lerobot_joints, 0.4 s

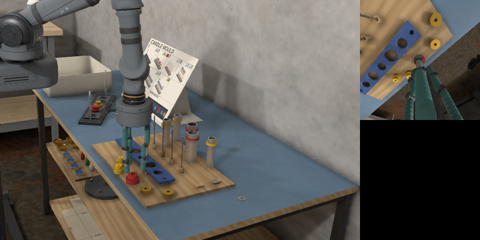R joints 101 -68 52 121 0 8 -34, 295 -319 69, 0 0 -100, -4 -100 0, 43. Torso joints 865. Base. Camera -215 -1425 693, 48 80 -37, 87 -50 5
{"j1.pos": 100.5, "j2.pos": -68.4, "j3.pos": 52.1, "j4.pos": 121.1, "j5.pos": 0.0, "j6.pos": 7.7, "j7.pos": -33.6, "grip.pos": 33, "t1.pos": 865.1, "forward.pos": 0.0, "left.pos": 0.0, "turn_left.pos": 0.0}

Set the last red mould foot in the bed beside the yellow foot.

{"j1.pos": 100.0, "j2.pos": -68.3, "j3.pos": 53.1, "j4.pos": 121.3, "j5.pos": -2.6, "j6.pos": 6.3, "j7.pos": -30.0, "grip.pos": 33, "t1.pos": 865.1, "forward.pos": 0.0, "left.pos": -0.1, "turn_left.pos": 0.0}
